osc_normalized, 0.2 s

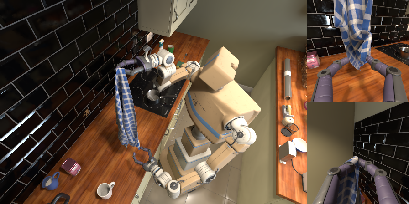R 560 -48 1709, 97 21 9, 21 -98 1, 0, tips 0 -4 146, 0 6 147. L 538 73 1138, 38 -92 -8, -93 -38 2, 40, tips 0 28 146, 0 -28 147. Camera 625 515 2165, -24 -60 -77, -94 34 3

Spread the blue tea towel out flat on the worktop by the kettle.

[0.001, 0.001, -0.001, 0.000, 0.000, 0.000, 1.00, 0.000, 0.000, 0.000, 0.000, 0.000, 0.000, -0.044, 0.116, 0.034, 0.000, 0.000, 0.000, 0.36, 0.000, 0.000, 0.000, 0.000, 0.000, 0.000]
